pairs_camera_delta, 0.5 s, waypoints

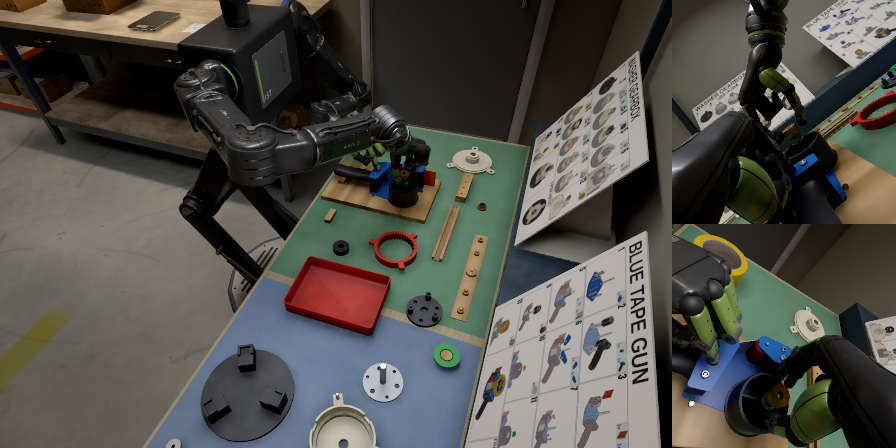R 171 -128 1102, 6 72 69, 64 -56 53, 33, tips 15 23 124, 23 70 125, 7 71 126, -10 40 66, -21 39 60. L 108 -151 1169, 56 81 20, -54 17 83, 0, tips 21 -44 80, 17 -49 125, 6 -44 74, -10 -40 66, -22 -38 60. Base. Camera 799, -7 -71 -70

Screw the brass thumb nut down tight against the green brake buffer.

R: rotation rx=-3.2 ry=-37.4 rz=-36.4 grip=+1 thumb thumb_x=+0 thumb_y=+0 thumb_z=+0 index index_x=+0 index_y=+1 index_z=+0 middle middle_x=+0 middle_y=+0 middle_z=+0 ring ring_x=+0 ring_y=+0 ring_z=+0 little little_x=+0 little_y=+0 little_z=-1 | L: position x=+2 y=+5 z=+5 rotation rx=+0.9 ry=-0.2 rz=+0.2 thumb thumb_x=+1 thumb_y=+0 thumb_z=+1 index index_x=+1 index_y=+9 index_z=-3 middle middle_x=+0 middle_y=+0 middle_z=+0 ring ring_x=+0 ring_y=+0 ring_z=+1 little little_x=+0 little_y=+0 little_z=+1 | base forward=+0 left=+1 turn_left=+0.0
